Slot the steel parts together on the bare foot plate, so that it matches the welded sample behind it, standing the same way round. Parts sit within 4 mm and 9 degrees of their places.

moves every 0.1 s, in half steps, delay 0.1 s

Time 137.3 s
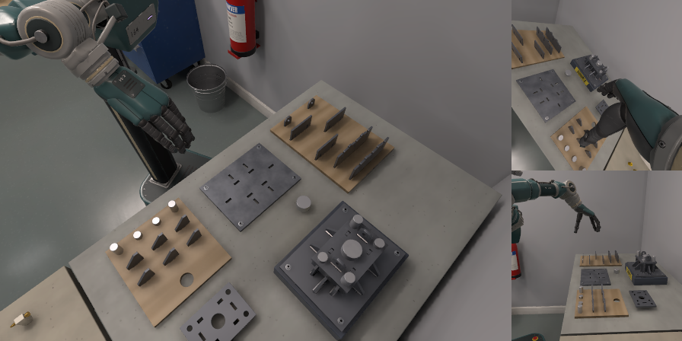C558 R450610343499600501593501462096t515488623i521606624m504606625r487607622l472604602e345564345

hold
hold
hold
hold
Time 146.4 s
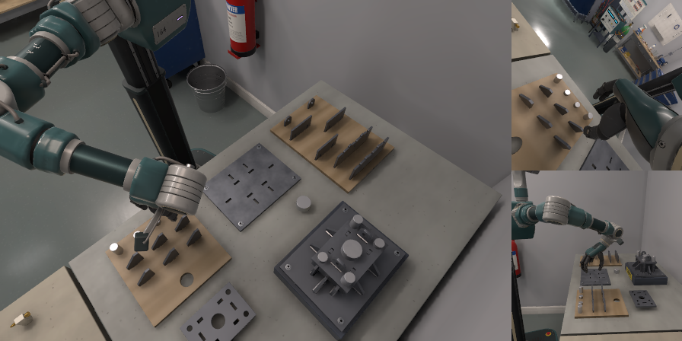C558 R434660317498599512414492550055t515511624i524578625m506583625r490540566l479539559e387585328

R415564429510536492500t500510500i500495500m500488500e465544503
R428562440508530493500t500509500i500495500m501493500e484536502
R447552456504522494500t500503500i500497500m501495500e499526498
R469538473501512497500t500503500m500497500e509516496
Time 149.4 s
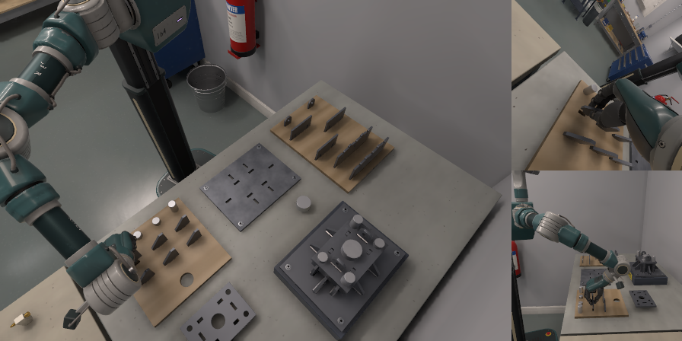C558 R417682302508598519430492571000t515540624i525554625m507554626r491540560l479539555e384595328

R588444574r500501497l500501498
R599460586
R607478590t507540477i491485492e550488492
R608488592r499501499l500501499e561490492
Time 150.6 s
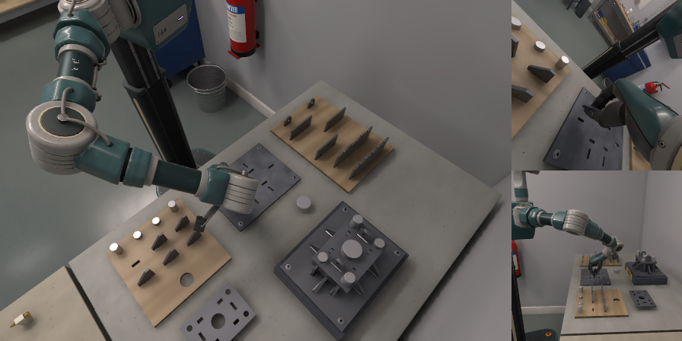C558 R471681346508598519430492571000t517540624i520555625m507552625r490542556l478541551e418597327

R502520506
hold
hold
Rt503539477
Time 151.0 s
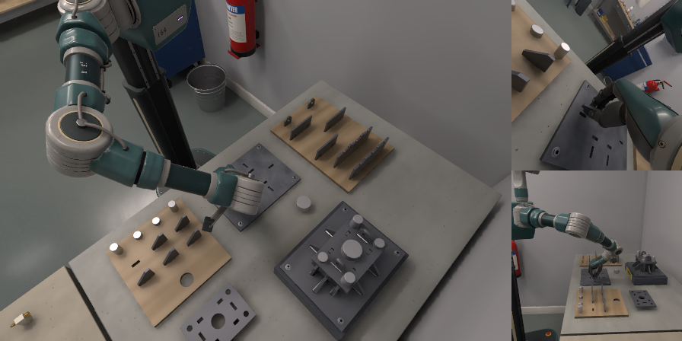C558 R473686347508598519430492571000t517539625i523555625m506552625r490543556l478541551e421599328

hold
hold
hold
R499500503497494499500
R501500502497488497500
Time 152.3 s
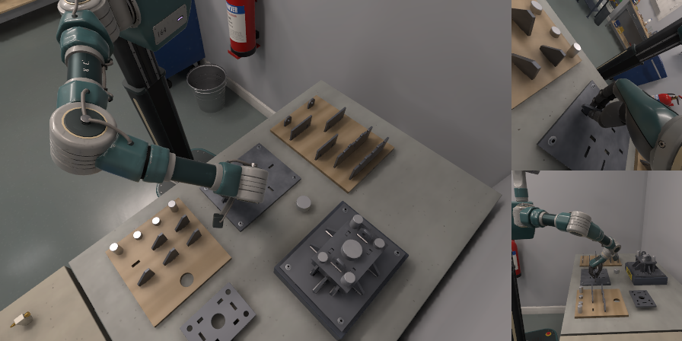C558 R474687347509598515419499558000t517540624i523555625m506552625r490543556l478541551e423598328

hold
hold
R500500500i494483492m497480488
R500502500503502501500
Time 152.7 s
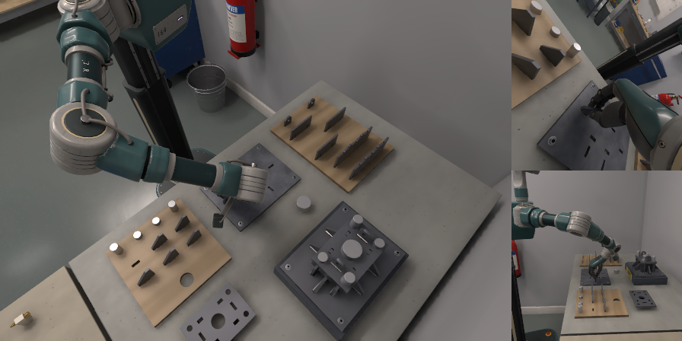C558 R474687347509598515419499558000t515540624i526553625m507555626r490543556l478541551e423598328

R500504500
R499504503
R497504503500500500500
hold
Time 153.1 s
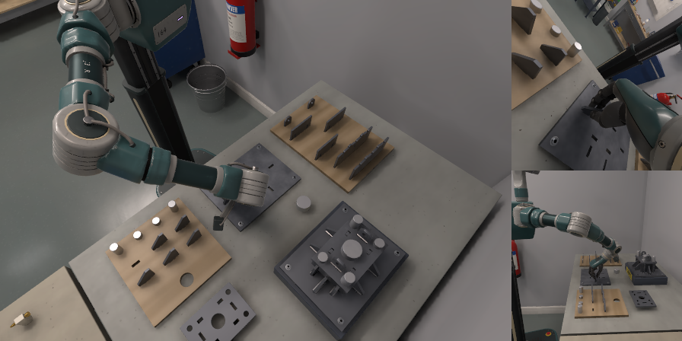C558 R474688347509598517419497559000t514540624i525554625m506555626r490543556l478541551e423599329

R497504503
R499506503
R501510502
R501514502
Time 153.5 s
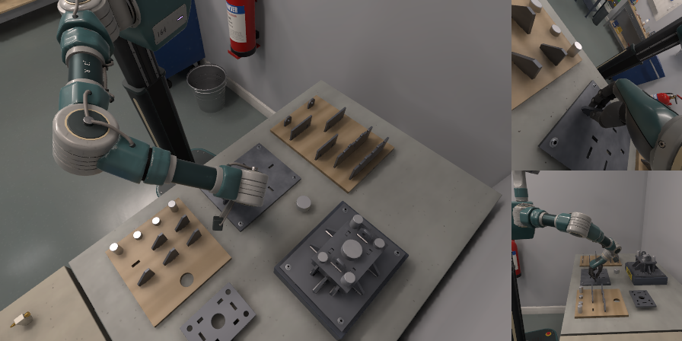C558 R474688347509598517419498559000t514540624i525554625m506555626r490543556l478541551e423599329

R501516502
R501498502t506538479i495482491m499478487
R498498501
Rt507539478m499479488
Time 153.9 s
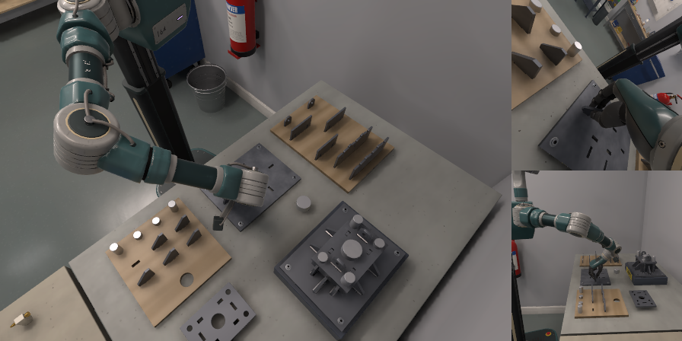C558 R474688346509598517419497559000t513540624i521555625m505555626r490543556l478541551e423599329

hold
hold
hold
R499500503501504502500
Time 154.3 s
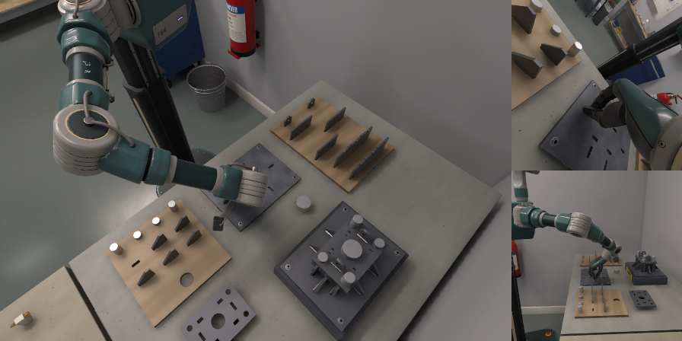C558 R474688347509598517419498559000t513540624i520555625m506555626r490543556l478541551e423599329

R499498503503508501500
R497498503505512502500
R496496501507516502500
R496496501508518503500t505539478i499480490m499480488
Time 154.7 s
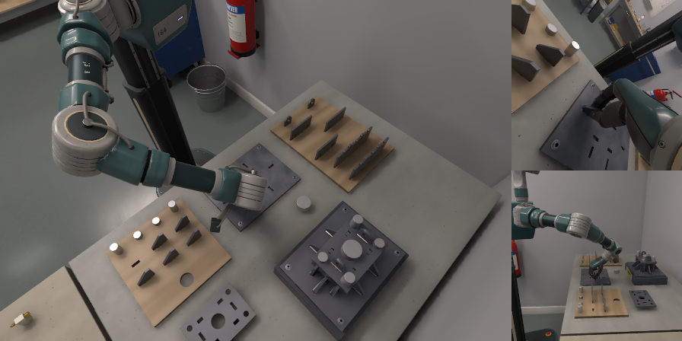C558 R473688347509598518423495564000t514540624i520555625m506554626r490543556l478541551e423600328

R498494501506518504500
R499496503503514503500
R499496503503508501500t504539478i496483492
R499498503502504499500
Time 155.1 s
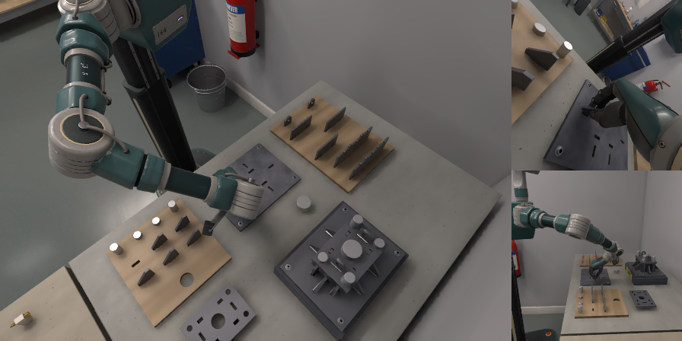C558 R473687347509597521431491572000t514540624i526553625m506555626r490543556l478541551e420601328

Ri494485493
Ri493487494
Ri494485493
Ri497482491
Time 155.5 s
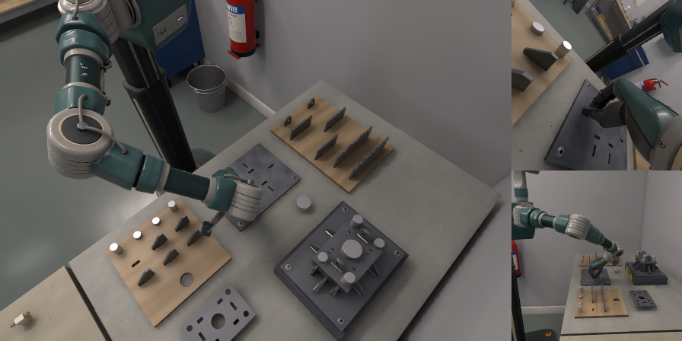C558 R473687346509597522431490572000t513540624i523554625m506555626r490543556l478541551e420601328

hold
hold
R501500502501502502500i500480490
R502500499502508506500
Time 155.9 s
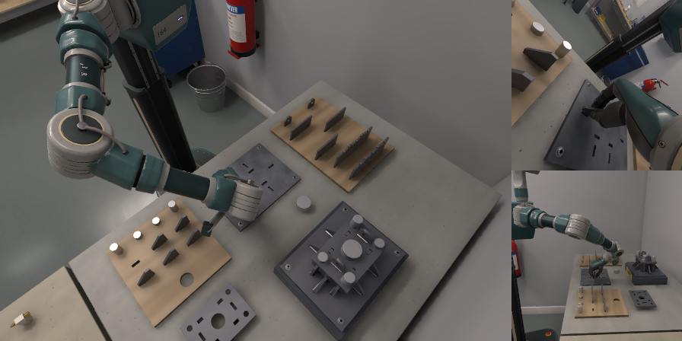C558 R473687346509597522432490572000t512540624i520555625m506555626r490543556l478541551e420601328

R502502499502510506500
R499502503i499481491
R498504505
R498504505
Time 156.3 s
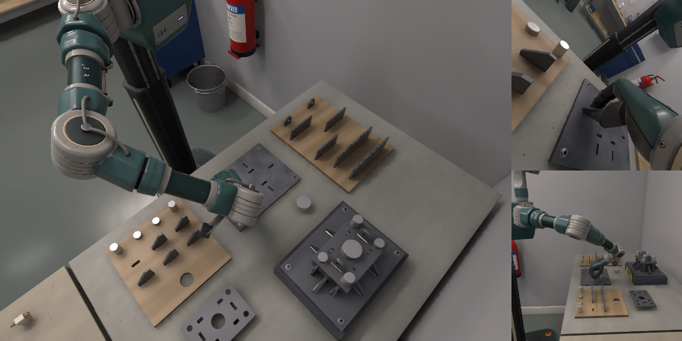C558 R473688346508597523435488575000t513540624i522554625m506555626r490543556l478541551e421602328

R498504505t505539478i497483492m499479487
R499506503
R499508503
R499510503i501479490
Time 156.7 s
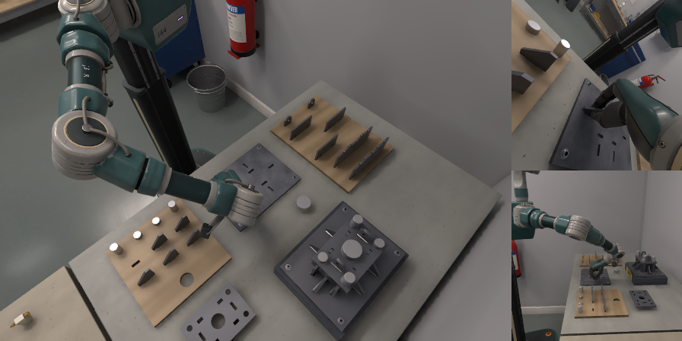C558 R473689346508597522435488575000t512540624i518555625m505555626r490543556l478541551e421602328

R500508504
hold
Rt505538478i499482491
hold
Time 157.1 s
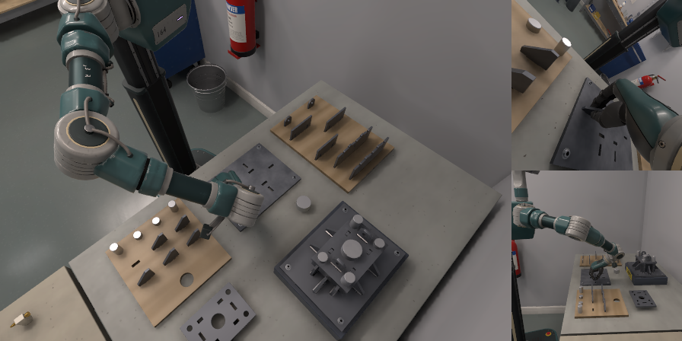C558 R473690346508597522435488575000t512540624i521554625m506555626r490543556l478541551e422603328

hold
R499502503t503530485i499486494m499484491
R499500503t500511496i500495498m500494497
R497498503t500499500i499500500m498500500
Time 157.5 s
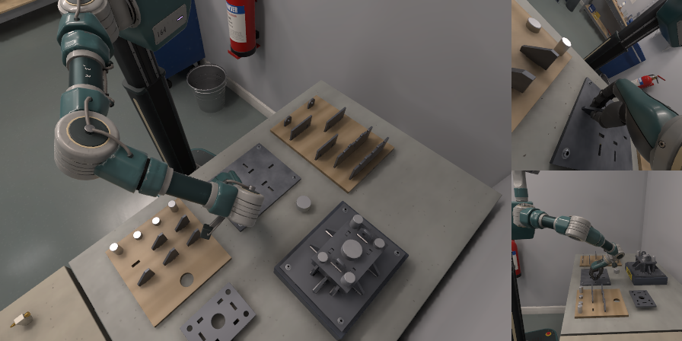C558 R474690346508597523435488575000t513540624i522554625m509555626r490543556l478541551e422603328

R497496503t499499500i499502500m497501500
R499486503t500499500i499502500m499502500
R497474499t500499500i500502500m500502500
R486454486t500495499i500505500m500506499r500499501l500499501
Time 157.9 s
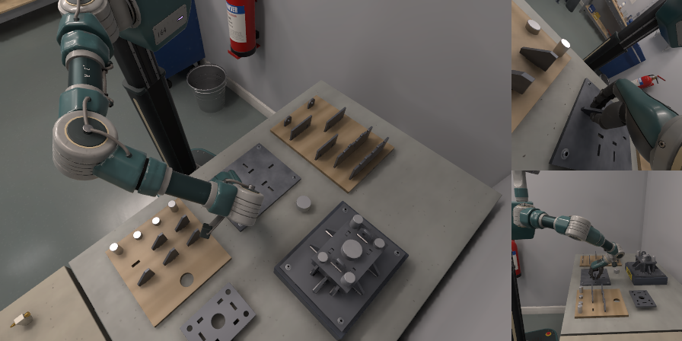C558 R473688346508597522435488575006t512537625i521557625m506558626r490543556l478541551e420602328

R468444467t501489500i501511500m500510499r500497503l501498503
R442450437498498501500t502491500i502509500m500508499r500498506l501498505
R420466413497496499500e441478490
R410478399497496499500r500500503e444482493
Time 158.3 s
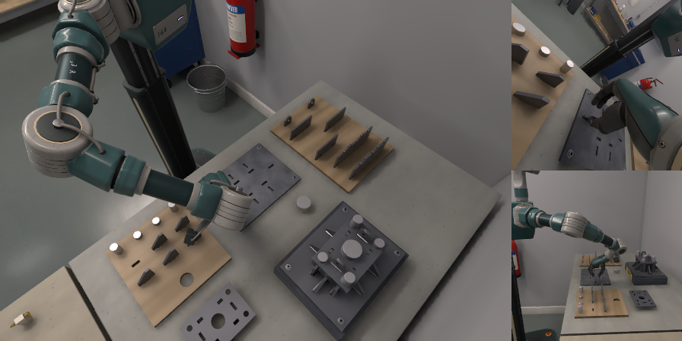C558 R463679334508597522434489575025t514527624i523567625m506567625r490540562l479539556e410597326

R408484398497496499500t501499500r500500502l500500502
R408490398498496501500r500500502
R408494398496496501500r500500502l500500502
R408496398496496501500r500500502
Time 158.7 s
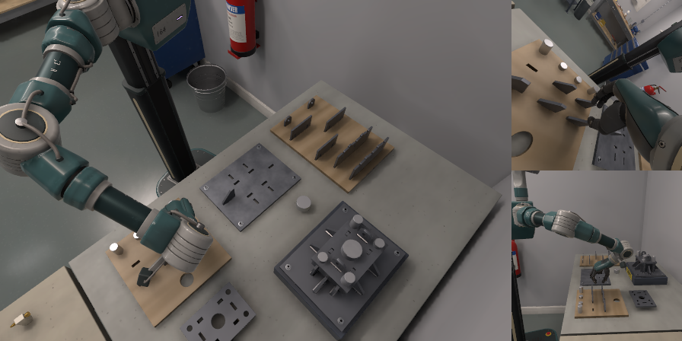C558 R445676313508597521432490573026t515527624i523567625m506567625r490540564l478539558e400595326

R411500401496496500500r500500502l501500502
R419504411497496499500
R433510425
R454514451
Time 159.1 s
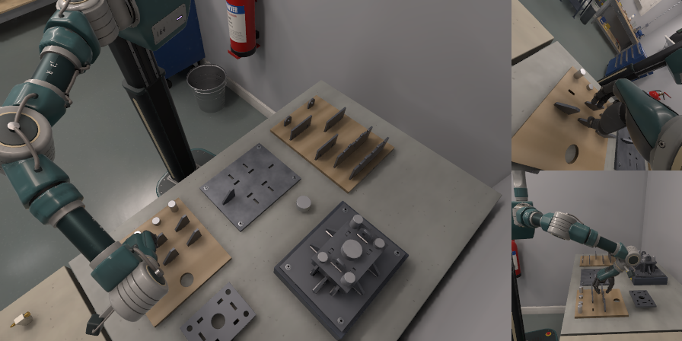C558 R428677295509597521431491572026t515527624i523567625m506567625r490540566l479539560e398598326

R475514473496498501500
R488508492
hold
R499500503
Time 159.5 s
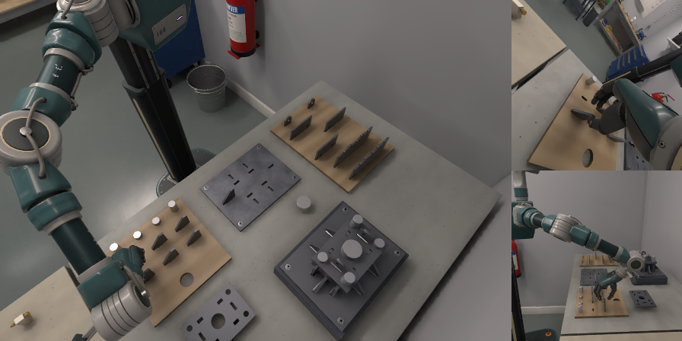C558 R425679291508598520430492571026t515527624i523567625m506567625r490540566l479539560e399599326

hold
hold
hold
hold
R500508504t500505500i501496500m500495500
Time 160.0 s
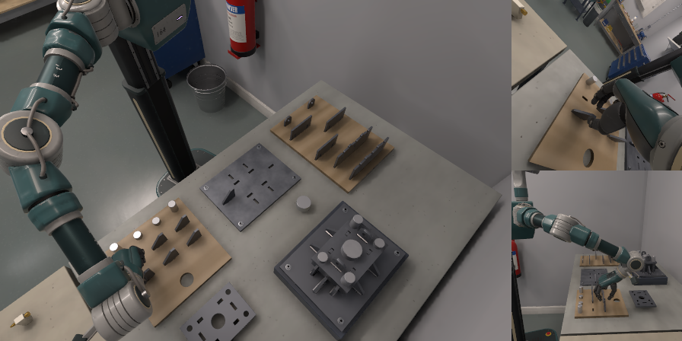C558 R425679290508598519430492571026t515527624i523567625m506567625r490540566l479539560e400599326

R501520502
R501536502t500505500i500496500m500495500
R500542504t500504500i500496500m500495500
R498536505t500504500i500496500m500495500
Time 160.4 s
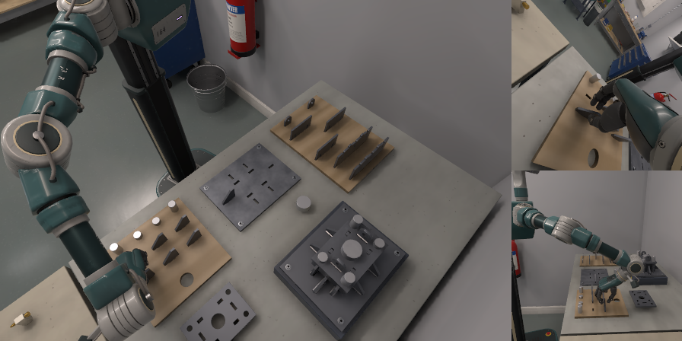C558 R425686290508598519430492571014t515532624i524562625m506561625r490540566l479539560e403603326

R498524505t500504500i500496500m500495500
R500512504t500504500i500496500m500495500
R500504504t500504500i500495500m500495500
Rt500504500i500495500m500495500
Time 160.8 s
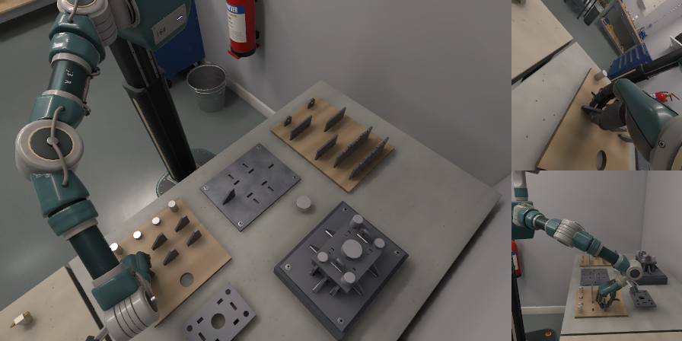C558 R425689290508598519430492571004t515537625i524557625m506555626r490540566l479539560e405606327

Rt500499500i500495500m500500499
Rt501508498i499497499m500496498
R500496504t502524490i497491495m499489494r500500498l500500498
R500488504t505537481i496485492m499483490r500500497l500500497
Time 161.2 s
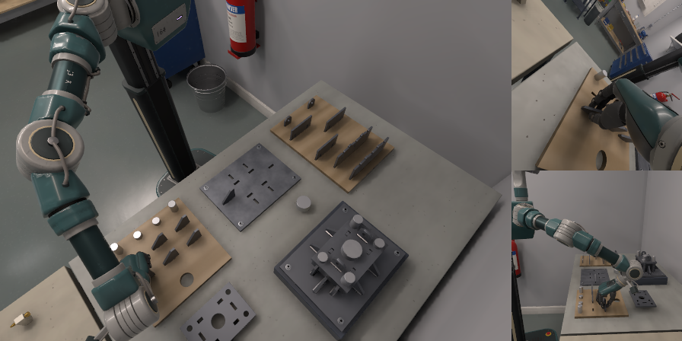C558 R425689290508598519430492571001t515538624i524554625m506554625r490540566l479539559e405605327

R500478504t505539478i496482491m499481489r500500497
R500464506500498500500t505537479r500500497l501501497
R507452512500492500500i496481491r500500497e490466497
R521440526500476500500r500500497l501501498e484456497
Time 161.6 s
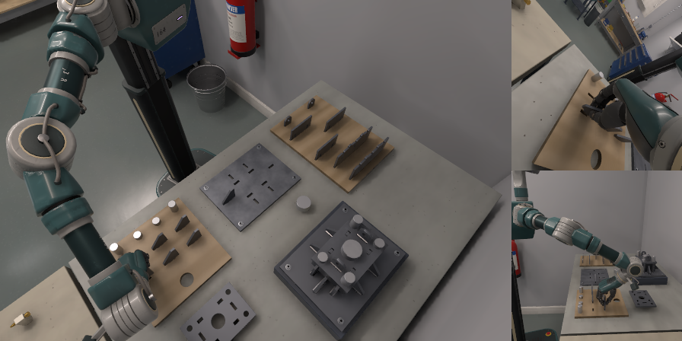C558 R425683291508598519429492570000t515540624i523555625m506553625r490540561l479540555e402601326

R538436543500460500500r500500497l500500498
R552442559500442500500
R562454568500432500500i494483491r500501497l500500498
R566466573500428500500
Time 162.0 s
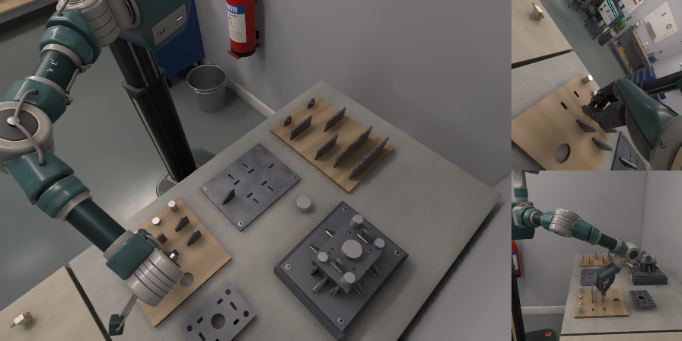C558 R435673301500598521409492540000t515539624i525554625m506554625r490540558l479540553e399593326

R567474575500428500500
R565480576500428500500i497481491r500501499l500501499
R567484575500428500500e550482502
R565490576500428500500e555478505
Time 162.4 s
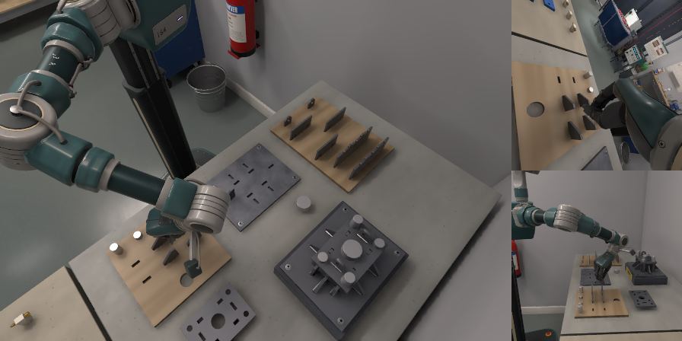C558 R448668315490598518401492490000t516540624i518556625m506552625r490541557l478541552e406589326

R567492575500426500500t503535480i501479490m499483489r499501499l500501499
R563496575500428500500
R565498576502428499500
R563500577502428499500
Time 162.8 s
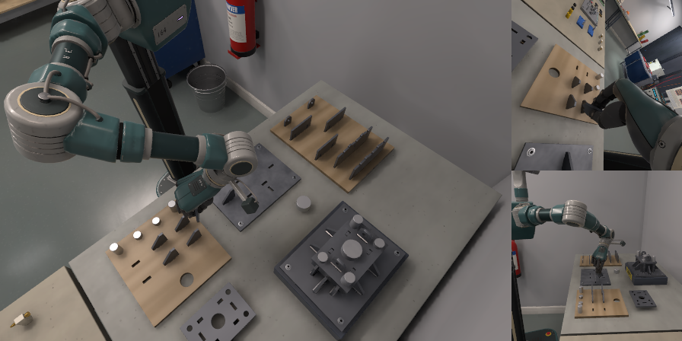C558 R461668329482598511418492443000t518540624i521556625m506552625r490542556l478542551e418586328

R565502576499426498500t500535480m499484490r500501500
R563504577499428498500
R563506577500428500500
R563508577500428500500
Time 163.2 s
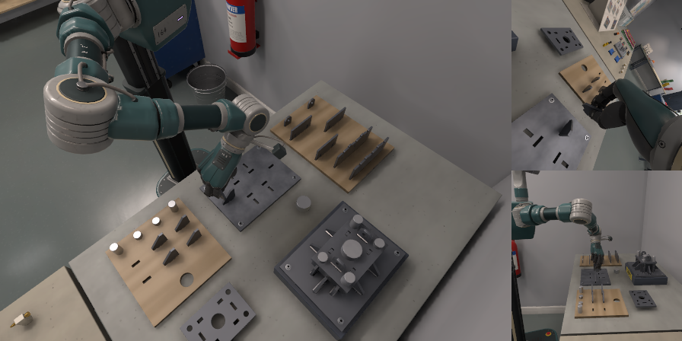C558 R474669344479598502457492410000t517540624i521556625m505552625r490543556l478542551e432585332

R563512575499428498500e564492529
R563514575499428498500
R563516575499428498500t499535480
R561522575500426500500
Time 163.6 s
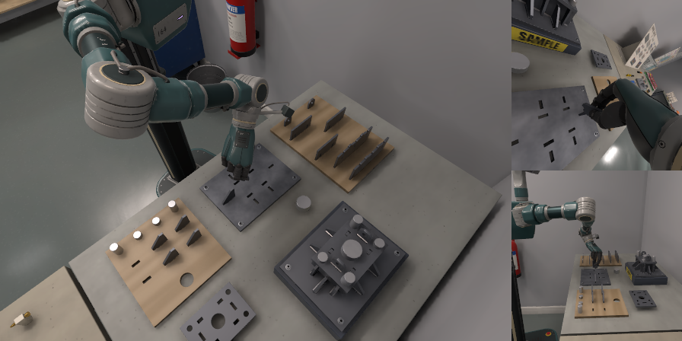C558 R487672358481598491506492401000t517540624i521556625m505552625r490543556l478542551e445584338

R560524574500428500500
R559528572501430497500
R555534567501436497500
R545540556499446498500t498535480
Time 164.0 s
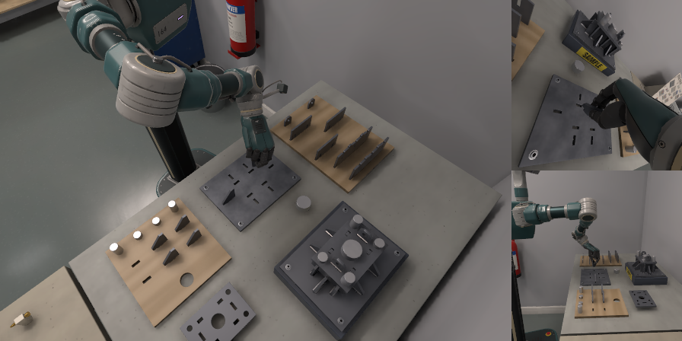C558 R499678371487598483552492415000t517540624i521556625m505552625r490543556l478542551e455585344

R535540542499458498500
R521536526502472499500
R511530513502486499500
R502518506
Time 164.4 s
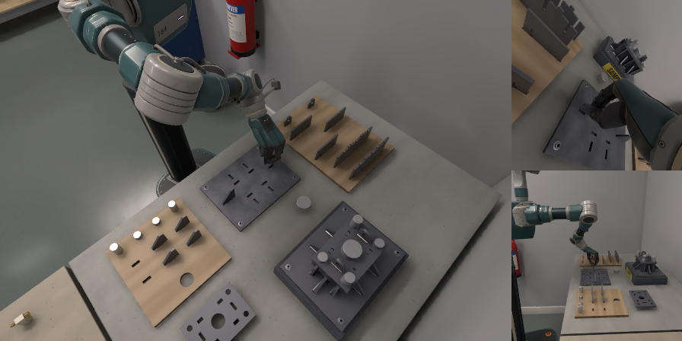C558 R505685377491598481570493429000t516540624i521556625m505553625r490543556l478542551e459589347

R501506504
R501498502499500498500
Rt498534481
hold
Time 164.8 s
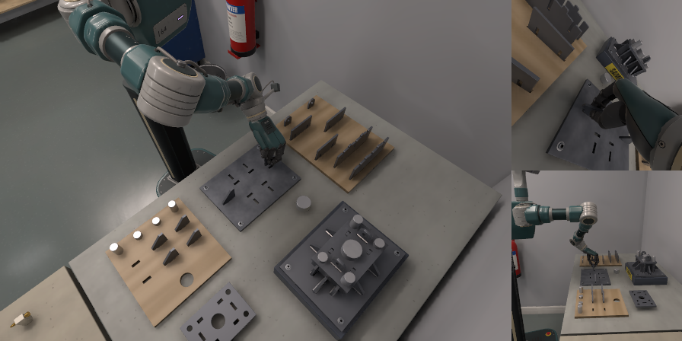C558 R505686377492598481570492429000t516540624i521555625m505553625r490543556l478542551e459590347

hold
hold
hold
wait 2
Rt497534481i498480491
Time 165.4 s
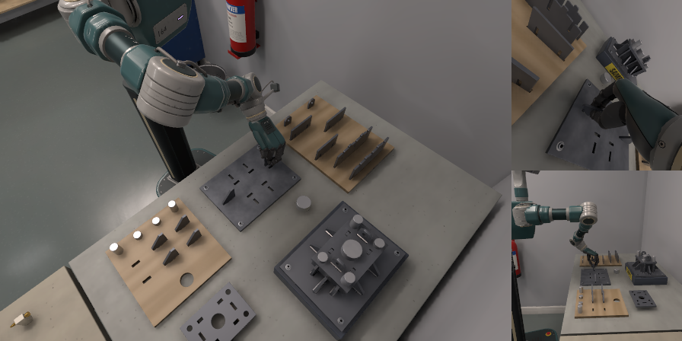C558 R505686377492598481570492429000t515540624i521555625m505553625r490543556l478542551e459590347

hold
hold
R500498500498496501500i497485493m499480488
R500500500496490501500
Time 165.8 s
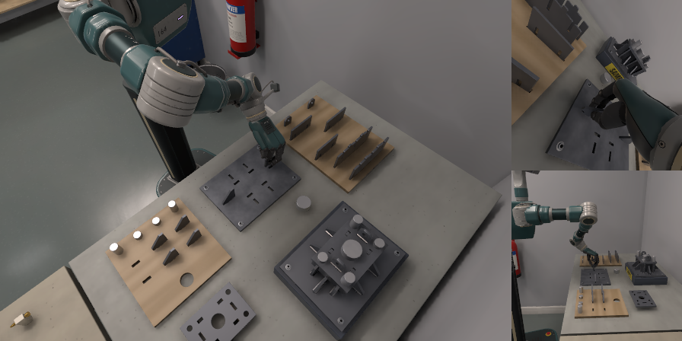C558 R505686377492598481570492429000t511540623i523553625m505555626r490543556l478542551e459590347

R500502500496484501500
R500502500494482502500t504533482i497488494m498477486
R502500499495486504500t508532483i497490495m497476485
R501500502497490503500t514530485i498494497m497475484
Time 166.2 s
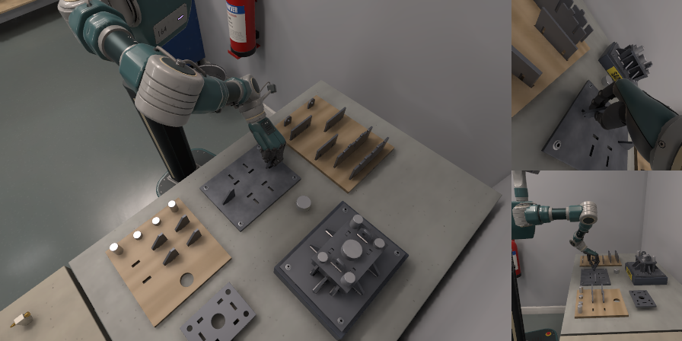C558 R505687376493597477577491437000t502543621i522547622m507557627r490543556l478542551e459589347

R501500502498494501500t516529486m497474483
Rt517529485i499494497
Rt518530485m497473482
hold
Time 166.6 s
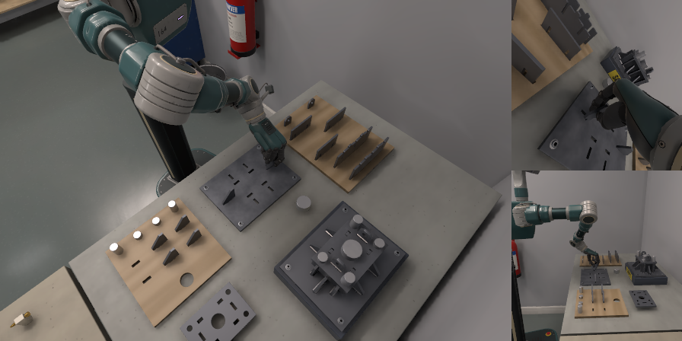C558 R505687376493597476579491440000t502544621i522547622m507557627r490543556l478542551e459588347

Rt520530484m497473481
hold
Rt521531484m498472481
hold
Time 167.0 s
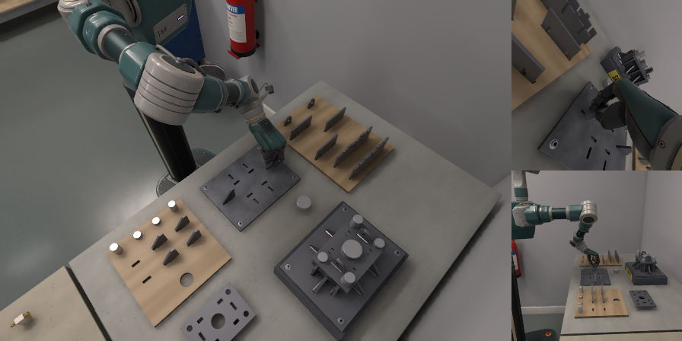C558 R505687376493597476579491440000t503543621i523548623m507557627r490543556l478542551e459588347

Rt522531483m498472480
Rt522527487i498494497m498477485
Rt522523490i498494498m499479487
Rt520521491m498480488
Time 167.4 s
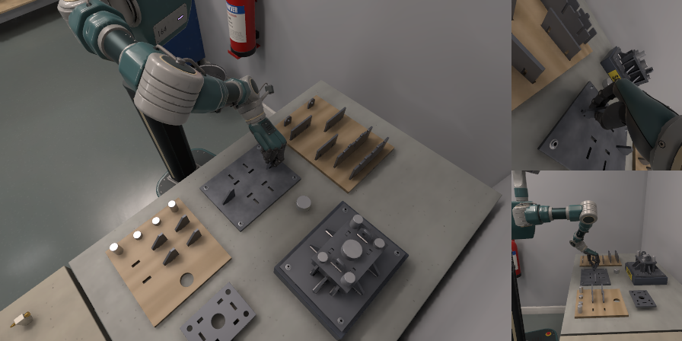C558 R505687376493597476579491440000t508542622i523553625m507557627r490543556l478542551e459588347

Rt516520492i498490496m499482489
Rt505519492i498487494m499487492
Rt494517494i498485494m500497499
Rt492516494m501503502
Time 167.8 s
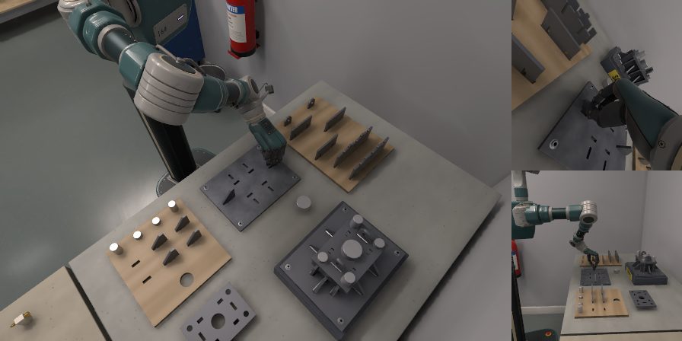C558 R505687376493597476579491440000t527541623i524558626m504545620r490543556l478542551e459588347

Rt491516494i497486495
Rt491516493i497488495m500498499
Rm500494497
Rt493516494
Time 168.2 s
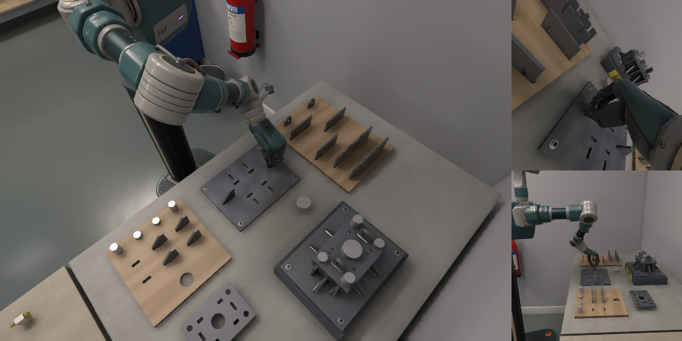C558 R505687376493597476579491440000t522539624i524556626m505551624r490543556l478542551e459588347

Ri498490496m500494497
R498498501501496502500
R498498501501492504500t492517493
R499498498503488507500e485500489
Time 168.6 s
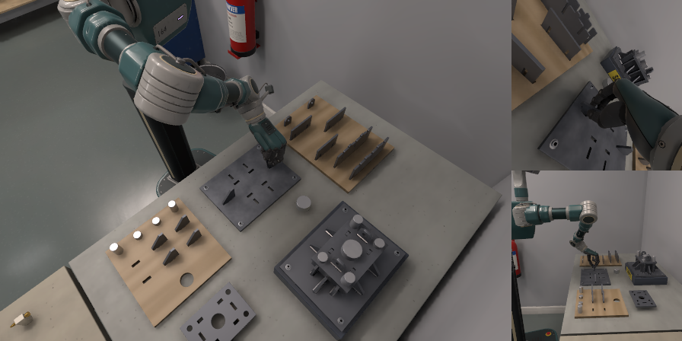C558 R505687376492597476580492441000t522539624i524556625m506550623r490543556l478542551e458588347

R499498498502484510500e474508478
R499496496502480510500t491517493m500495498
R499496496504480511500e473504480
R499496498504480511500e470506477
